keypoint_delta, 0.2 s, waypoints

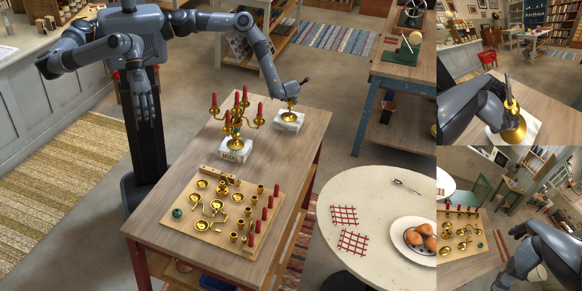R -255 779 1174, 0 100 0, 29 0 -96, 96, tips 17 -13 122, 29 106 123, 6 107 125, -18 107 121. L 360 1050 1644, 44 86 27, 55 -1 -84, 32, tips 17 -21 124, 26 -69 125, 6 -70 125, -14 -43 56. Base. Camera 1205, 0 63 78, 100 0 0

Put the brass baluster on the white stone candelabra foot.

R500500500 L499525500492501512509500487t503481495i499508498m500509497r500500500 B500500500
